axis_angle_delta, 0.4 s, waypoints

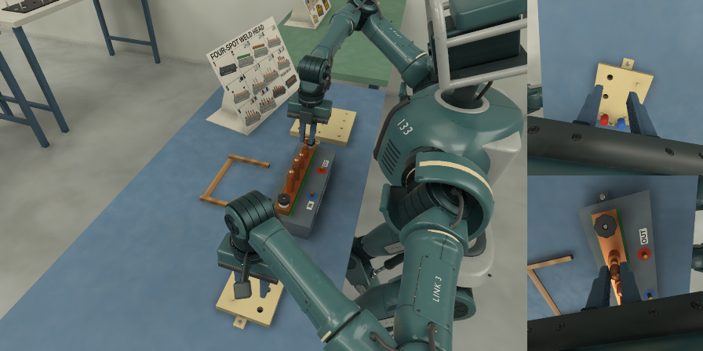R 352 -75 140, 0 0 -100, -100 0 0, 15. L 329 402 121, 0 1 -100, 100 1 0, 35. Base. Camera 184 723 736, 26 -69 -68, -94 -35 -1

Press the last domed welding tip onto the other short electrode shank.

right position: 0.1 -0.1 -1.3; rotation: -0.38 -0.88 -0.27 0.1; gripper: 0.0
left position: 0.0 0.0 0.0
base: 0.0 0.0 0.0
